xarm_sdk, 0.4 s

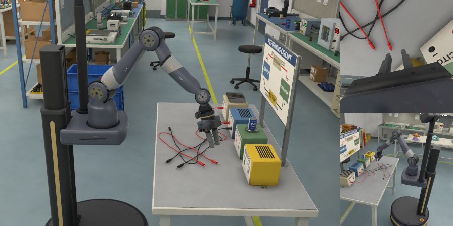R 590 -207 81, 27 -26 -93, 70 72 1, 30. Base. Camera 343 -1799 853, 2 93 -37, 100 -1 3
arm.set_servo_cartesian([589.7, -207.5, 80.8, 179.6, 22.0, 135.5])
arm.set_gripper_position(234)
base.move(0.0, 0.0, 0.0)

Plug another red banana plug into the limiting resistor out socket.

arm.set_servo_cartesian([584.5, -226.7, 61.3, 179.8, 22.4, 131.5])
